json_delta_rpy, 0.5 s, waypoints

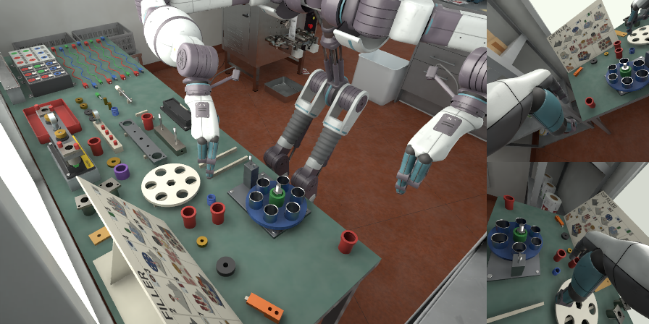R 669 193 135, 0 -1 -100, 55 83 -1, 62, tips 21 2 153, 21 114 155, 9 54 92. L 415 597 226, 0 0 -100, -100 -9 0, 27, tips 21 -25 153, 22 -91 155, 9 -54 93. Base. Camera 1019 753 710, -48 -57 -67, -78 62 3

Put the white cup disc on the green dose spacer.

{"right": {"position": {"x": 82.6, "y": -80.5, "z": -61.1}, "rotation": {"roll": 0.7, "pitch": 0.1, "yaw": 35.1}, "thumb": {"thumb_x": 0.0, "thumb_y": 0.4, "thumb_z": 0.0}, "index": {"index_x": 0.1, "index_y": 0.0, "index_z": 0.0}, "middle": {"middle_x": 0.0, "middle_y": 0.4, "middle_z": -0.4}}, "left": {"position": {"x": 0.0, "y": 0.2, "z": -0.4}, "rotation": {"roll": 0.0, "pitch": 0.1, "yaw": 0.0}, "grip": 0.23, "thumb": {"thumb_x": -0.2, "thumb_y": 0.6, "thumb_z": 0.0}, "index": {"index_x": -0.1, "index_y": 0.2, "index_z": 0.0}, "middle": {"middle_x": 0.0, "middle_y": -0.1, "middle_z": 0.3}}, "base": {"forward": 0.0, "left": -0.1, "turn_left": 0.0}}
